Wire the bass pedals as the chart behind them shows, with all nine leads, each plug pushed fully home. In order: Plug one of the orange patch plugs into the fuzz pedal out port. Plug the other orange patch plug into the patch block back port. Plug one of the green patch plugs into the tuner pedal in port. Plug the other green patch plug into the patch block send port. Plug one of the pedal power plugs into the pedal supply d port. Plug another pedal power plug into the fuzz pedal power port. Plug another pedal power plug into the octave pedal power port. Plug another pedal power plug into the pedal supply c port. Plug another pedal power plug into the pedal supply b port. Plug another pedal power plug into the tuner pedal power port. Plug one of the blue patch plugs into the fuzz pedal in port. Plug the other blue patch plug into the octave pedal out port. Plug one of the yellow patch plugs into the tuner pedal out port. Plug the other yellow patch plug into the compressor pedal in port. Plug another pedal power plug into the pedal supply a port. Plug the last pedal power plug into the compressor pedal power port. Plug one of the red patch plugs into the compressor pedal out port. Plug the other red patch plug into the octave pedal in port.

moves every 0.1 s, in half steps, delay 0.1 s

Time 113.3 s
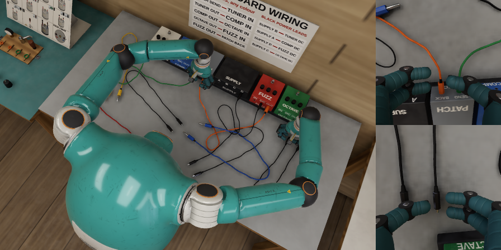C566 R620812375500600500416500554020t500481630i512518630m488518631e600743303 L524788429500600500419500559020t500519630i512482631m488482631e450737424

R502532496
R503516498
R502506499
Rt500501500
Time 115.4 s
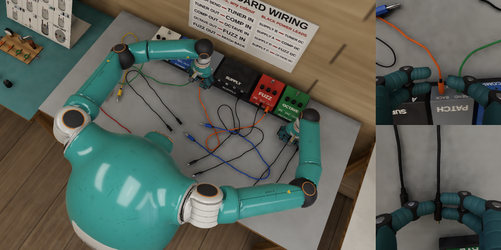C566 R621811374500600500416500554006t500487629i512511630m488510630e600742302 L524788429500600500419500559020t500519630i512482631m488482631e450737424

R451446523498486501500
R449482536498484501500
R460512543500484500500
R484528537
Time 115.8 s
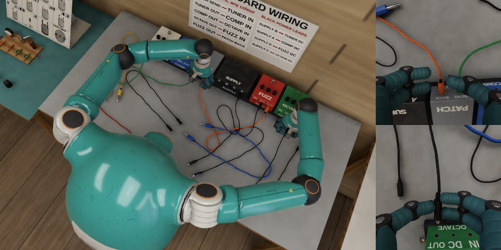C566 R613799379500600500412500547006t500487629i512510630m488511630e600738305 L524788429500600500419500559020t500519630i512482631m488482631e450737424

R503524526500496500500
R507514512
R502506503
hold
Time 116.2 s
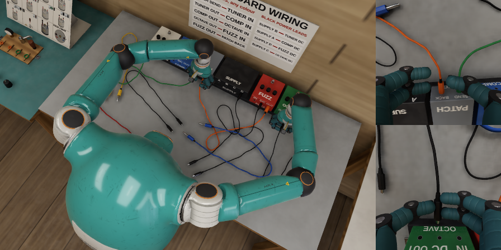C566 R611804384500600500410500543006t500487629i512510630m488511630e599741311 L524788429500600500419500559020t500519630i512482631m488482631e450737424

hold
R505504513
R511506528
R514508536
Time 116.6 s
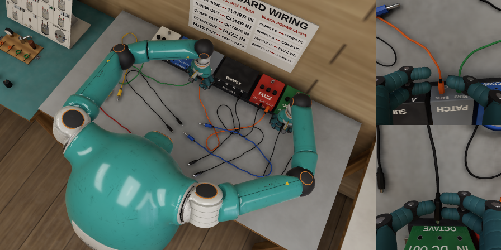C566 R612804385500600500410500543006t500487629i512510630m488511630e598742312 L524788429500600500419500559020t500519630i512482631m488482631e450737424

R516506537
R514504529
R511500519
R508500514
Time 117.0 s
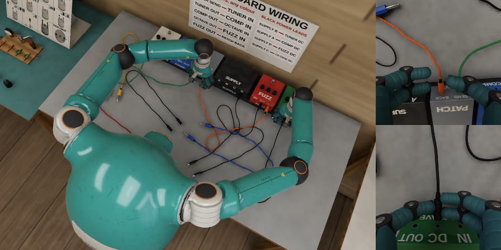C566 R615806393500600500410500543006t500487629i512510630m488511630e595743321 L524788429500600500419500559020t500519630i512482631m488482631e450737424

R508500514
R508500514i500496497
R508500514t500505497i500495497m500496498
Rt500506496
